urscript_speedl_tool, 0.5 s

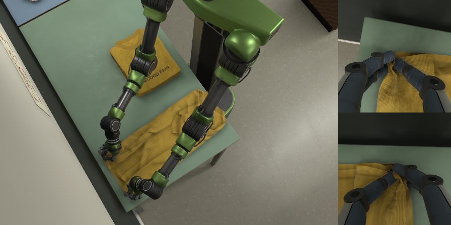R -348 1893 340, -40 86 -32, -64 -1 77, 3, tips 0 -4 145, 12 6 148, -12 25 146. L -213 1892 153, -33 91 -26, -61 1 79, 1, tips 0 7 147, 12 -8 149, -12 -15 147. Base. Camera 2715, -1 96 29, 100 1 0

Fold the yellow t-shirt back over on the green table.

speedl(in_tool([0.000, 0.000, 0.000, 0.00, 0.00, 0.00]), a=5) # right
rq_move(255) # right
set_thumb([0.000, 0.013, -0.010]) # right
set_index([0.000, -0.012, -0.008]) # right
set_middle([0.000, -0.011, -0.004]) # right
speedl(in_tool([0.000, 0.000, 0.000, 0.00, 0.00, 0.00]), a=5) # left
rq_move(255) # left
set_thumb([0.000, 0.000, 0.000]) # left
set_index([0.000, 0.000, 0.000]) # left
set_middle([0.000, 0.015, -0.001]) # left
set_base([0.000, 0.000, 0.000])
